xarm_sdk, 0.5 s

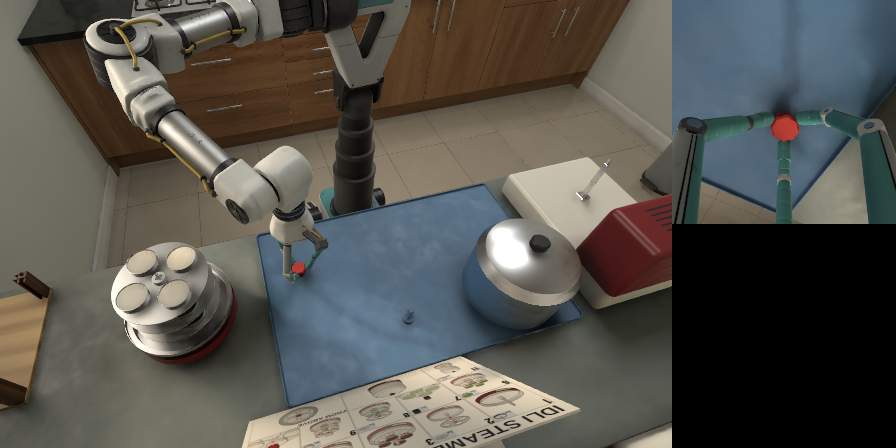R 491 -355 28, 0 0 -100, -8 -100 0, 28, tips 0 -19 199, 18 11 199, -18 10 199. Base. Camera 922 -424 734, -58 21 -79, 36 93 -1
arm.set_servo_cartesian([491.4, -355.2, 28.1, 179.9, 0.1, -4.7])
arm.set_gripper_position(134)
arm.move_thumb(0.0, -19.1, 199.2)
arm.move_index(17.8, 11.0, 199.5)
arm.move_middle(-17.7, 10.4, 199.2)
base.move(0.0, 0.0, 0.0)

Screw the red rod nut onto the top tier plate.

arm.set_servo_cartesian([491.3, -356.9, 59.6, 179.9, 0.2, -2.7])
arm.set_gripper_position(61)
arm.move_thumb(0.0, -11.8, 197.1)
arm.move_index(8.3, 5.2, 196.8)
arm.move_middle(-10.1, 5.8, 196.7)
base.move(0.0, 0.1, 0.0)
